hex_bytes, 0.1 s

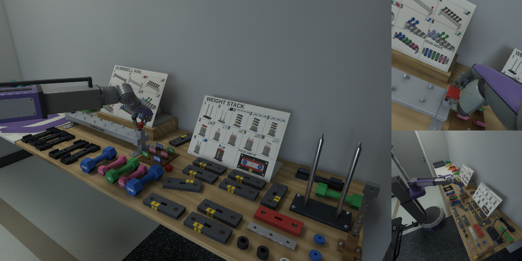R -255 480 1133, -19 96 20, 63 -3 78, 25, tips 15 28 122, 23 68 123, 6 68 122, -8 29 64, -17 31 56. Base. Camera 630, 1 41 91, 100 -2 0

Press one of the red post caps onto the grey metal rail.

7F180383D7E380F7CCE4C800800800800800800800800800800800800800800800800800800
